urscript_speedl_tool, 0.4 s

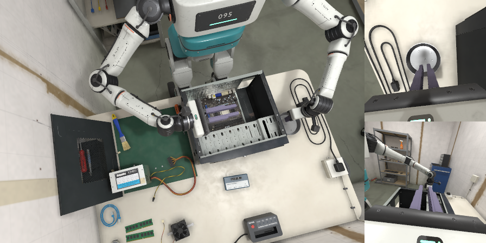R 183 756 216, 96 14 25, 25 0 -97, 18. L 536 1054 255, 0 100 2, -98 0 -21, 12. Base. Camera 1802, -1 97 22, 100 1 0

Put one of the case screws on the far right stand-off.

speedl(in_tool([0.000, 0.000, 0.000, 0.00, 0.00, 0.00]), a=5) # right
rq_move(219) # right
speedl(in_tool([0.006, 0.005, 0.006, 0.00, 0.03, -0.06]), a=5) # left
rq_move(230) # left
set_base([0.000, 0.000, 0.000])
